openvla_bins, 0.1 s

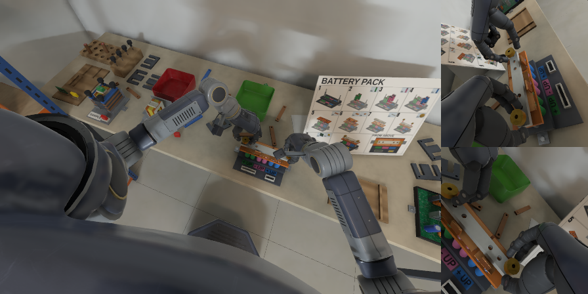R 240 28 669, 1 48 88, 7 -88 48, 28, tips 15 25 124, 24 67 125, 6 69 126, -9 40 62, -21 40 56. L 89 -29 700, 0 47 88, -99 -14 7, 29, tips 16 -25 124, 23 -69 125, 6 -69 125, -10 -43 56, -22 -42 51. Base. Head 22 62. Camera 1558, 0 -47 -88

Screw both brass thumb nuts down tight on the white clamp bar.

128 128 128 128 111 96 76 128 128 128 128 128 128 128 128 128 128 128 129 128 128 128 129 128 128 128 111 96 77 127 129 128 128 128 128 128 128 128 128 128 129 128 128 129 128 128 128 128 128
